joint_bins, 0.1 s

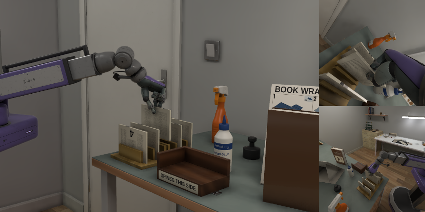R joints -10 105 72 19 -69 -58, 671 168 177, 27 -16 -95, 49 87 -1, 1, tips 16 38 121, 23 54 121, 9 54 122, -8 28 66, -17 31 57. Torso joints 655. Base. Camera 1195 -1304 487, -32 93 -19, 94 33 1

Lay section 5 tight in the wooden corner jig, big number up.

128 132 130 127 124 129 0 128 128 128 128 128 128 128 128 128 128 128 126 128 128 128 128 128 128 128
